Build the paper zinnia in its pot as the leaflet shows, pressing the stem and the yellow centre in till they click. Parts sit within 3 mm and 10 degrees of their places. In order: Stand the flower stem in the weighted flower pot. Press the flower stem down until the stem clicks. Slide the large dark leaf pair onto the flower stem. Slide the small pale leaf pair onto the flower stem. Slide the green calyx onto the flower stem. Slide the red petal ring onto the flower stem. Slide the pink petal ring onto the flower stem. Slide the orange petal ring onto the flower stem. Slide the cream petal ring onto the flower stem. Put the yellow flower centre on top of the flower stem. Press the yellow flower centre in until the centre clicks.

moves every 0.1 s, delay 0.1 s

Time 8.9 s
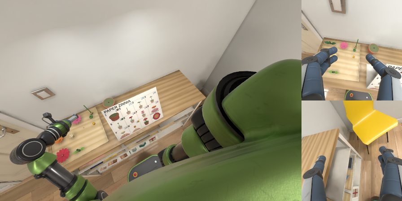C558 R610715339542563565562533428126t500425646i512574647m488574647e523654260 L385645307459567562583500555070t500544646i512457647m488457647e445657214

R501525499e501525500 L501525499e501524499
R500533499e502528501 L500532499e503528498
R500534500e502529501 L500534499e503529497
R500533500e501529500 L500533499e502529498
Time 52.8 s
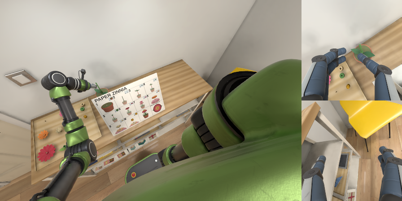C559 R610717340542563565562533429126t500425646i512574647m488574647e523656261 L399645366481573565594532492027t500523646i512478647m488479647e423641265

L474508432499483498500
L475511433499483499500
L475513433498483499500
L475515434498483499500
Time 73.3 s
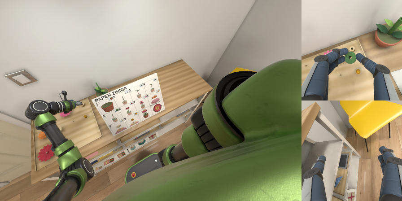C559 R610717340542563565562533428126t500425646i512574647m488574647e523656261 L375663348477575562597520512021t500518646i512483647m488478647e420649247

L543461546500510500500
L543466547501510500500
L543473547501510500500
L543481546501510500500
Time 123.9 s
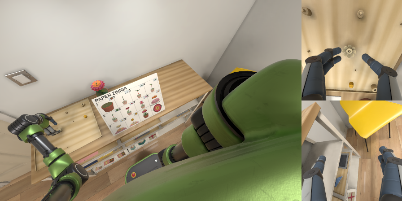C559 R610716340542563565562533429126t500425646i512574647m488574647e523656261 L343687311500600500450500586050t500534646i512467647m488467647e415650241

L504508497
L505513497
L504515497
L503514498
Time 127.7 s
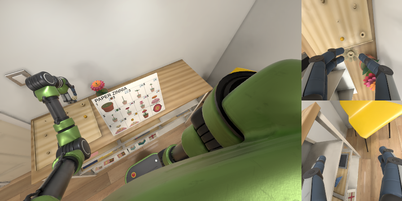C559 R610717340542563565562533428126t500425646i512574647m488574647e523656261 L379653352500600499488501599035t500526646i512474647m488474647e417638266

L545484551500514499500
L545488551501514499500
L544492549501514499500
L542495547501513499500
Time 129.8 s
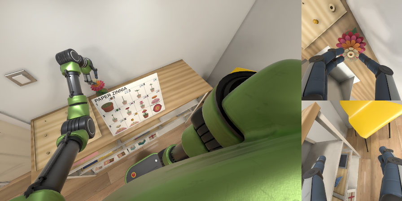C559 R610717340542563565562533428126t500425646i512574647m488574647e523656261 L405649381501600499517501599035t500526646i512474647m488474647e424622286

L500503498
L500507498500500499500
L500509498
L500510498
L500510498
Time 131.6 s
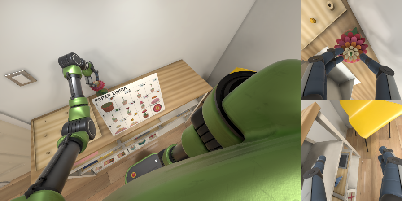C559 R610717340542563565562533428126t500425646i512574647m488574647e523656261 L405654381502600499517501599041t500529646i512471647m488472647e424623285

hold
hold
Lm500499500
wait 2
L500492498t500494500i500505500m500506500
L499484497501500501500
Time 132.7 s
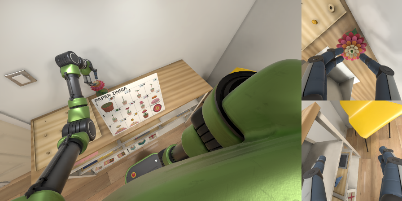C559 R610717340542563565562533428126t500425646i512574647m488574647e523656261 L404649380500600503517497598037t500527646i512472647m488473647e424625283

L487504470521501509500t500499500i500502500m500502500
L487509469522501509500
L486511468522502510500t500504501
L485514465522502510500m500499500
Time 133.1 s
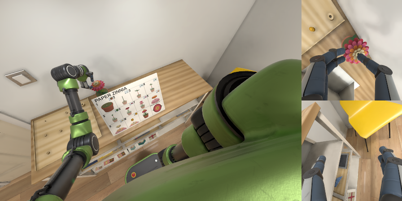C559 R610717340542563565562533428126t500425646i512574647m488574647e523656261 L400648372492597524519478596030t500523645i512476646m488477646e426639270

L483519460522502510500
L480524455521502510500
L477531451516502508500
L476537450509502505500
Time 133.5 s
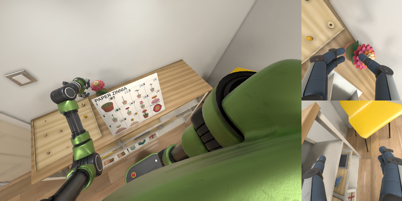C559 R610717340542563565562533428126t500425646i512574647m488574647e523656261 L396653363484588544524461589032t500525645i512476647m488476647e431651249

L476543451500502502500
L476547454492502499500
L477550456486502496500
L478551458483503495500
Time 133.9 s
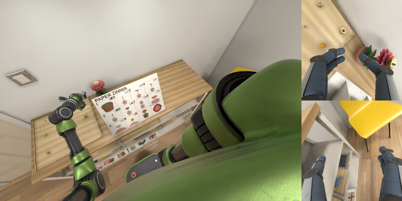C559 R610717341542563565562533429126t500425646i512574647m488574647e523656261 L387666348481584551529455585032t500525645i512476647m488476647e434656234

L481550464483502495500
L485549471486502496500
L490542481
L495533488495501499500
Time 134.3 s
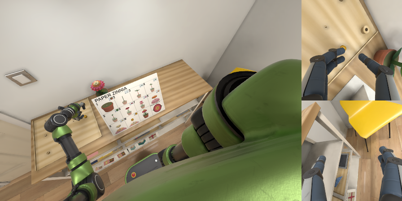C559 R610717340542563565562533429126t500425646i512574647m488574647e523656261 L382680337485591538529467590032t500525645i512476647m488476647e433656232

L498520494
L500510497
hold
hold
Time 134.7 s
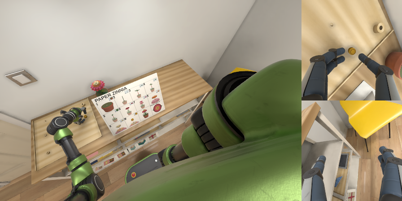C559 R610717340542563565562533429126t500425646i512574647m488574647e523656261 L380690333487594533529472591032t500525645i512476647m488476647e433656231

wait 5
L501499500
hold
hold
hold
hold
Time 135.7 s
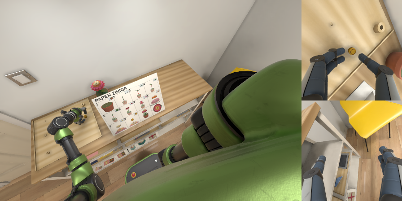C559 R610717340542563565562533429126t500425646i512574647m488574647e523656261 L380691333487594532529472591032t500525645i512476647m488476647e433656231

hold
L499501500499500499500
L499504502497500498500
L499508504496501497500
L499511505496501497500
L499511505
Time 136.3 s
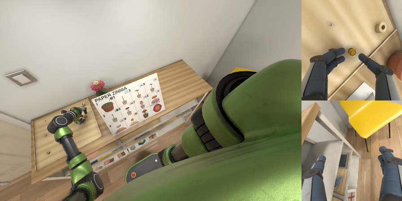C559 R610717341542563565562533429126t500425646i512574647m488574647e523656261 L380692334489595530529474592032t500525645i512476647m488476647e432656232

L499510503
hold
hold
hold
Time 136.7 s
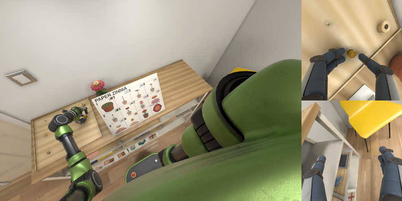C559 R610717340542563565562533429126t500425646i512574647m488574647e523656261 L379694335490595528529476592032t500525645i512476647m488478645e431655235

L501503500
Lm500497502
Lm500496502
Lm500496503
Lt500495500i500505500m500501502
Li500510500m500502501
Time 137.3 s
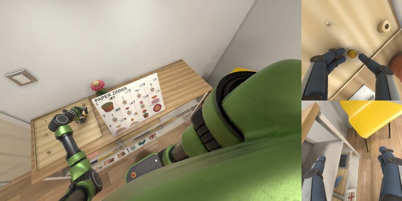C559 R610717341542563565562533429126t500425646i512574647m488574647e523656261 L379695336490595528529476592031t500525645i512476647m488479645e431655235

Lt500495500i500505500m500503501
Lt500495500i500505500m500503501
Lt500495500i500504500m500503501
Lm500503501
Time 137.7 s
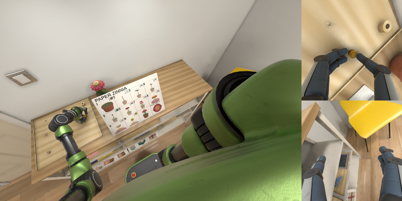C559 R610717341542563565562533429126t500425646i512574647m488574647e523656261 L379695336490595528529476592021t500520645i512482647m488482646e431655235

Lt500498499i500501499m500499500
Lt500497499i500502499m500501500
Lt500496499i500503499
Lt500497499
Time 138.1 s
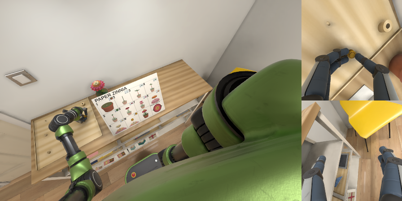C559 R610717341542563565562533428126t500425646i512574647m488574647e523656261 L379695336490595528529476592014t500516645i512485646m488486645e431655235

hold
Li500504499
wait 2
Lt500499500i500502500
Li500501500
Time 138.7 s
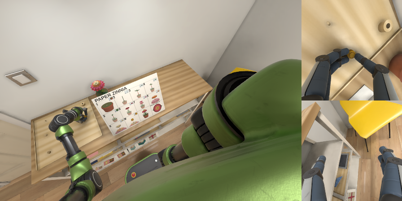C559 R610717341542563565562533429126t500425646i512574647m488574647e523656261 L379695335490595528529475592012t500515645i512485646m488487645e431655235

Lt500501500i500499500m500499500
Lt500502500i500498500m500497500
Lt500504500i500496500m500496500
Lt500505500i500494500m500494501
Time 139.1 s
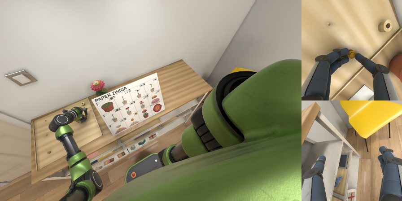C559 R610717341542563565562533429126t500425646i512574647m488574647e523656261 L379695335490595528529475592014t500517645i512484647m488487645e431655235

Lt500507500i500493500m500489501
Lm500487502
Lm500486502
Lm500486503
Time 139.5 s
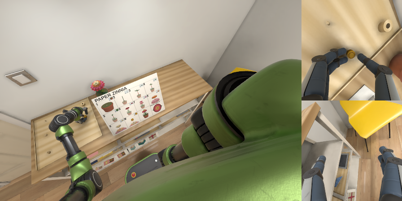C559 R610717340542563565562533429126t500425646i512574647m488574647e523656261 L379695335491595528529475592026t500523645i512478647m488483644e431655234

Lm500487503
Lm500487503
Lm500487504
Lm500487504
Lm500487504
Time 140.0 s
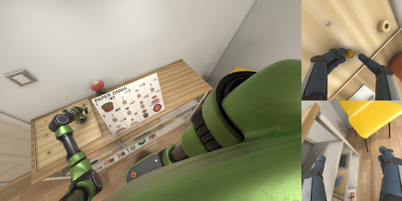C559 R610717341542563565562533429126t500425646i512574647m488574647e523656261 L379695336491595528529475592030t500525645i512476647m488478645e431655235

Lm500487504
Lm500487504
hold
L500503498
L500498498m500487503
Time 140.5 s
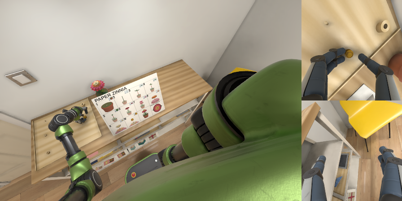C559 R610717341542563565562533429126t500425646i512574647m488574647e523656261 L379694336490595528529476592031t500525645i512476647m488476646e430655235

L500492498
L500479498m500488503
L500470497
L501476495500500499500m500503499
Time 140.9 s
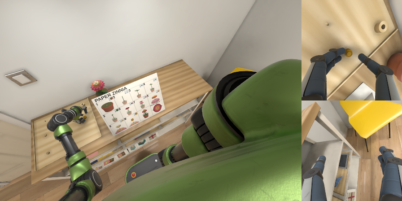C559 R610717340542563565562532428126t500425646i512574647m488574647e523656261 L379691335491596528529476592037t500525645i512476647m488465649e431655235

L502492492m500510498
L502507493m500510498
L501514495m500507498
L500511497
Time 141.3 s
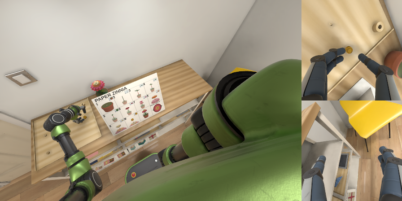C559 R610717340542563565562533429126t500425646i512574647m488574647e523656261 L380688334491596528529476593033t500525645i512476647m488473648e431655234

L500507498
L500502499
hold
hold
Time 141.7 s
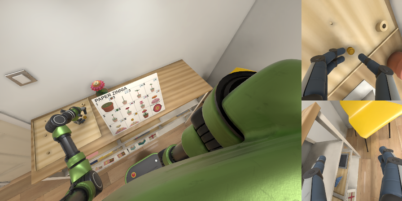C559 R610717340542563565562533429126t500425646i512574647m488574647e523656261 L380691333492596528529476593032t500525645i512476647m488476646e431655234

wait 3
L500499500498500500500
L500498501494501499500
L499497503489501498500
L498497504484502496500
L497497505481502495500
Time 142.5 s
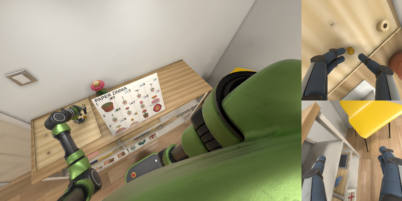C559 R610717341542563565562533429126t500425646i512574647m488574647e523656261 L380691334492597523529480593032t500525645i512476647m488476646e430655236

L497497505480502495500
L498497504483501496500
L499497502487501497500
hold
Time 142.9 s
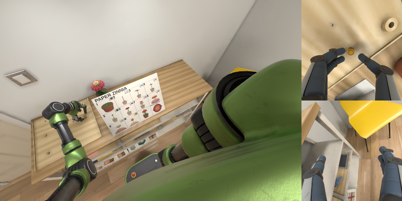C559 R610717340542563565562533429126t500425646i512574647m488574647e523656261 L379690335498600502531499595032t500525645i512476647m488476646e424650246

L500498500496500499500
L500499500498500500500
hold
hold
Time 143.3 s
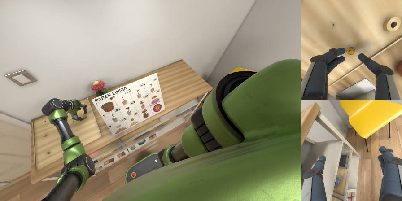C559 R610717340542563565562533429126t500425646i512574647m488574647e523656261 L379690335499600497531503595032t500525645i512476647m488476646e422648250

L500499499
hold
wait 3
L500506499
L500513499
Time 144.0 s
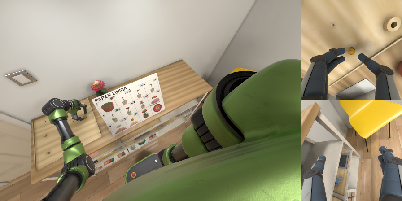C559 R610717340542563565562533429126t500425646i512574647m488574647e523656261 L379690335499600496531504595032t500525645i512476647m488476646e422648250

L501516499
L501514499
L501509499
hold
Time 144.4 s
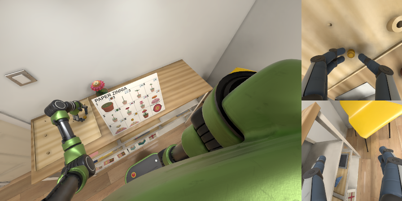C559 R610717340542563565562533429126t500425646i512574647m488574647e523656261 L379694335499600496531504595032t500525645i512476647m488476646e422649249

hold
L500500499
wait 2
Lt500493500i500505500m500508500
Lt500491500m500510500
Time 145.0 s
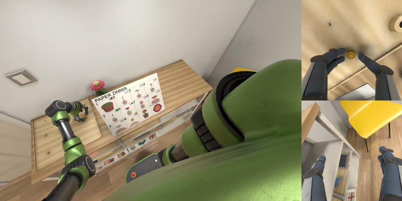C559 R610717340542563565562533429126t500425646i512574647m488574647e523656261 L379695335499600496531504595032t500525645i512476647m488476646e422649249

Lt500496500i500505500m500505500
Lt500496500i500505500m500505500
Lt500500501i500502500m500500501
Lt500497499i500502499m500503499
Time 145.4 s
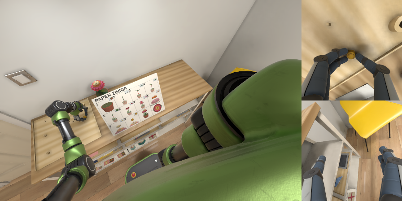C559 R610717340542563565562533429126t500425646i512574647m488574647e523656261 L379695335499600496531504595017t500517645i512482647m488484647e422649249

Lt500498500i500503500m500502500
Lt500497499i500502499m500503499
Li500502499
Lt500497499i500502499m500503499
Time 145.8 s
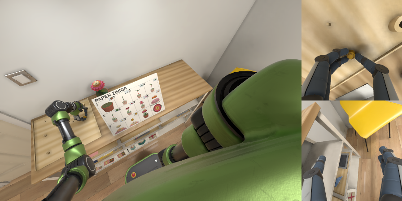C559 R610717340542563565562533429126t500425646i512574647m488574647e523656261 L379695335499600497531504595014t500516645i512484646m488485647e422649249

hold
hold
L500495499
L500490499
L501483501
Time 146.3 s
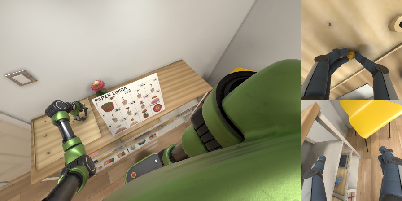C559 R610717340542563565562533429126t500425646i512574647m488574647e523656261 L379695335499600496531504595014t500516645i512484646m488486646e422649249

L502476502
L505463508500499500500
L509451514500498500500
L514442523500497500500
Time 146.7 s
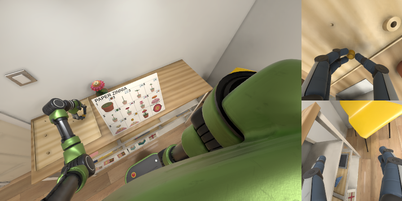C559 R610717340542563565562533429126t500425646i512574647m488574647e523656261 L379689336499600497531504595014t500516645i512484646m488486646e422648250

L518439530500497500500
L522440538500496501500
L525444544500496501500
L528447547500496501500
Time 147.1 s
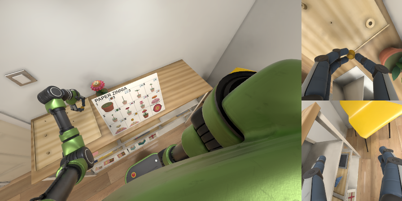C559 R610717340542563565562533428126t500425646i512574647m488574647e523656261 L384671344499600497528504596014t500516645i512484646m488486646e420644259

L529450550500496500500
L531454551500495500500
L531460553500495500500
L532470554501495501500
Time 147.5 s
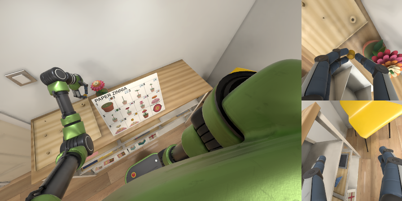C559 R610717340542563565562533428126t500425646i512574647m488574647e523656261 L392656359498600496523504597014t500516645i512484646m488486646e420635272

L531480553501495501500
L526490545501496501500
L520496534
L512499520501498500500
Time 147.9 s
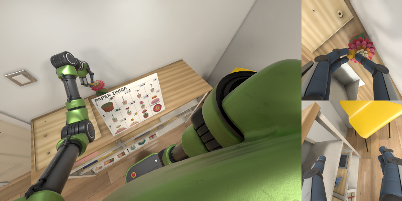C559 R610717340542563565562533428126t500425646i512574647m488574647e523656261 L401648376498600496518504598014t500516645i512484646m488486646e423624284

hold
L502499503
hold
L500499499500500500500
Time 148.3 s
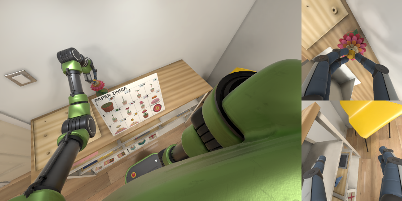C559 R610717340542563565562533428126t500425646i512574647m488574647e523656261 L404648381498600496516504599014t500516645i512484646m488486646e425621287

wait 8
L499500498
hold
hold
L500502498501500499500
